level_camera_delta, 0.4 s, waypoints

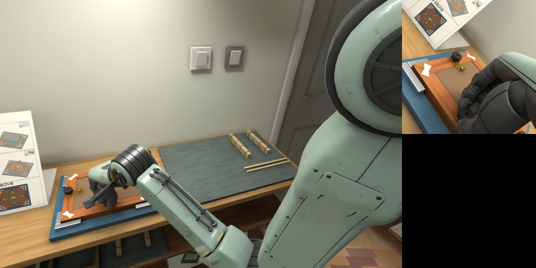R -252 521 457, -9 99 9, -72 -13 68, 13, tips 18 36 148, 31 68 150, 8 69 150, -13 51 67. Base. Camera 588, 3 52 85, 100 -5 0

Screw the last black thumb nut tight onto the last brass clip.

R501498499500508500487t506525492i498488496m499486493r500500500 B500500500
